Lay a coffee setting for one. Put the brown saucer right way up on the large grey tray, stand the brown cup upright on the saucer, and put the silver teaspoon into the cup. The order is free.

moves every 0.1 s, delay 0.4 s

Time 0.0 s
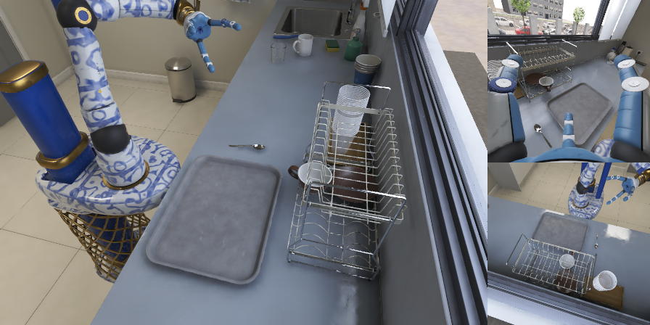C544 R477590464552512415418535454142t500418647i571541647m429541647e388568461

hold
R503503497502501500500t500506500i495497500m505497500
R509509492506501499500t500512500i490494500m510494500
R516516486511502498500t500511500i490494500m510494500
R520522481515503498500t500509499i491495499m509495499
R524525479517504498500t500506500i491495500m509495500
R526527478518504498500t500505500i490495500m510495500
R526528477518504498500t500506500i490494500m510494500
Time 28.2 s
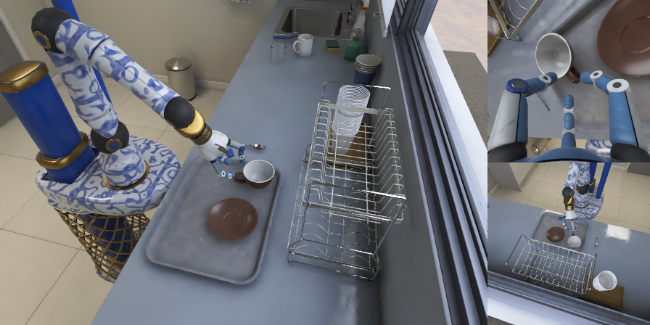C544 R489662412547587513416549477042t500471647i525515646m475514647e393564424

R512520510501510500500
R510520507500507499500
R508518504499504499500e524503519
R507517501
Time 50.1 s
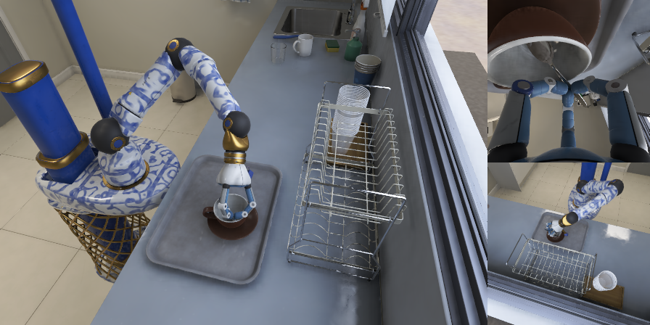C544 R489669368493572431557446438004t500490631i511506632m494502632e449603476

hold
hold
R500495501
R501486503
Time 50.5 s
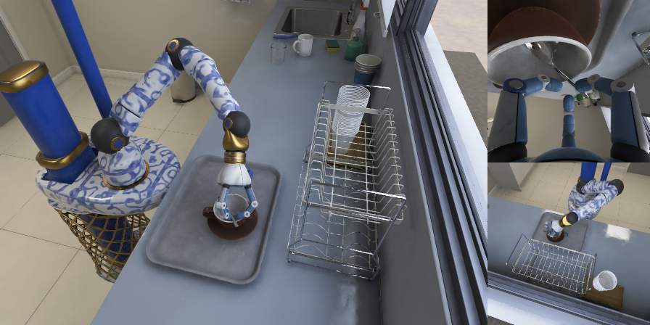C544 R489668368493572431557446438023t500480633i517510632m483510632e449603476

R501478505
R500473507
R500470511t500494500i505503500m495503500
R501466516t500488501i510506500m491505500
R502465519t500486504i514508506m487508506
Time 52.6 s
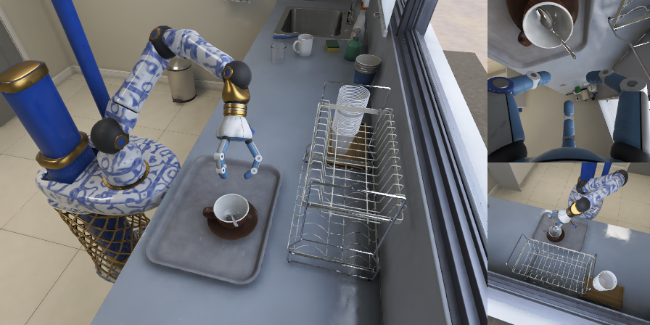C544 R491640381493572431556446438060t500462640i533519640m468518639e438595481

hold
hold
hold
hold
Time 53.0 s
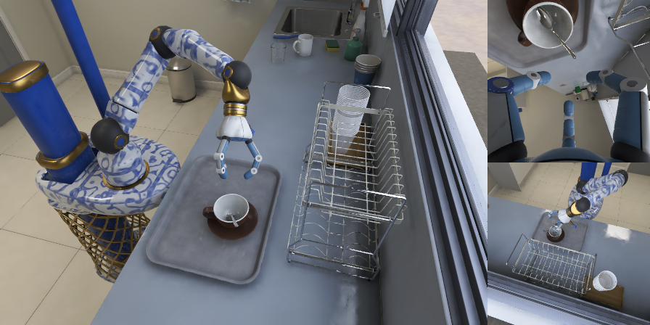C544 R491640381493572431556446438060t500462640i533519640m468518639e438595481

done
